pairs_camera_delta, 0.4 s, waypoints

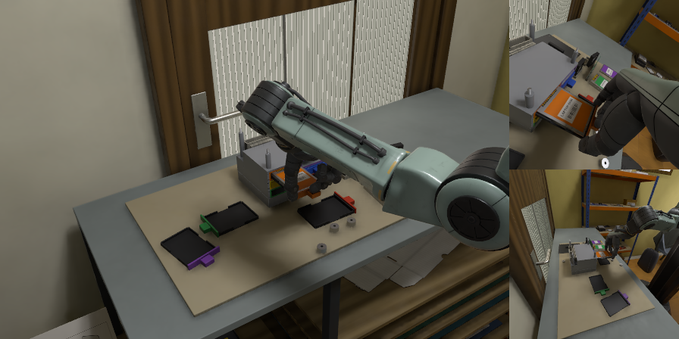R 114 30 975, -2 77 64, 85 -32 41, 46, tips 16 10 148, 19 98 150, 6 52 138, -14 49 71. Base. Camera 654, -6 -85 -53

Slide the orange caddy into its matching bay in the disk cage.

position x=-14 y=-12 z=+18 rotation rx=-0.4 ry=+0.1 rz=+0.1 grip=-15 thumb thumb_x=+5 thumb_y=+36 thumb_z=-6 index index_x=+5 index_y=-36 index_z=-7 middle middle_x=+0 middle_y=+2 middle_z=+2 ring ring_x=+0 ring_y=+0 ring_z=+0 | base forward=+0 left=+0 turn_left=+0.0
